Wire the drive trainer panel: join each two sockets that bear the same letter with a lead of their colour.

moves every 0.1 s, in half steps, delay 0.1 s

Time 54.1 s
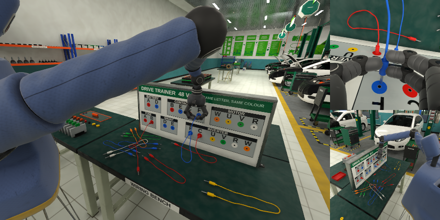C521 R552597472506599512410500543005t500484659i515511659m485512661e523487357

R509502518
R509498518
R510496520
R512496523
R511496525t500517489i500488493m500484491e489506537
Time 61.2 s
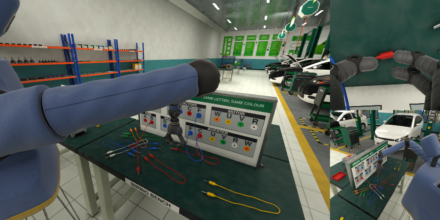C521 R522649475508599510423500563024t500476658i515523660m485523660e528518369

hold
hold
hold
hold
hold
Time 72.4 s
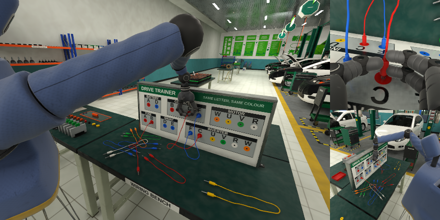C521 R541598488515599505412511546004t500486660i515510660m485513662e514487378

R517498530
R513498525
R512498521
R512498521
hold
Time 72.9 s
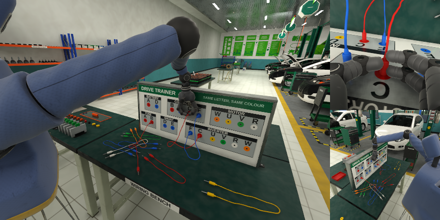C521 R542598490514599505412511546004t500486660i515511660m485513662e512489381

hold
hold
hold
hold
hold
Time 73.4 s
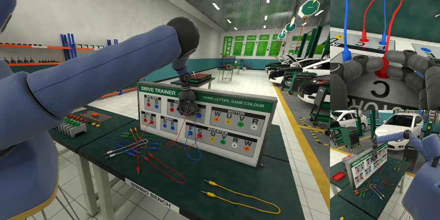C521 R542598490515599505412511546004t500485660i515511660m485513662e512489381

hold
hold
hold
hold
hold
R502498509500500500500i500484491
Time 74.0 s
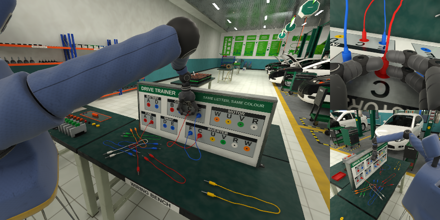C521 R542598490515599505412511546004t500485660i515511660m485513662e512489381

R498498502t500514490i500490494m500487492
R496496499t500501495i500502498m500500496
R494494497t500492499i500511500m500509498
R491490492t500491500i500513501m500510499
R485482485t500491501m500510501
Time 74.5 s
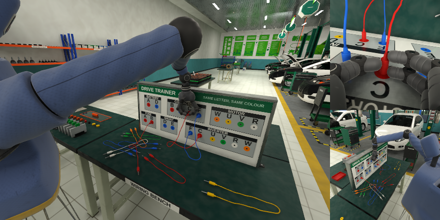C521 R542598490515599505412511546013t500481658i515516659m485517659e513488380

R475476471500502500500t500496501i500504501m500505501e504484478
R465474462500504500500t500499500m500501500e506480471
R448480455500512500500t500501500m500499500e511486463
R431490456502522502500e504478468
R414516469504532503500e496482487
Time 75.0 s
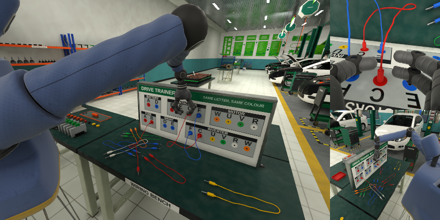C521 R533593481515599505415510552025t500476659i515523660m485523660e515482371

R402542489504538503500e500510510
R400564509504544503500e506542534
R406580522506546503500e504558550
R413588530506548501500
R416590534506548501500
